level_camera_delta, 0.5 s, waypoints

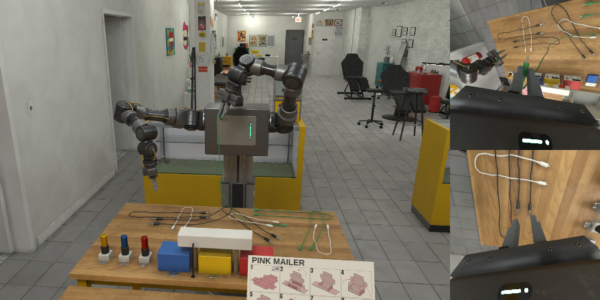R -349 738 1745, 13 99 3, 25 0 -97, 24. L -17 379 1803, -37 93 -2, 83 32 -45, 11. Base. Camera 943, 0 30 96, 100 0 0

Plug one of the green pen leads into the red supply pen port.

R500500500 L489302518499465558489 B500500500
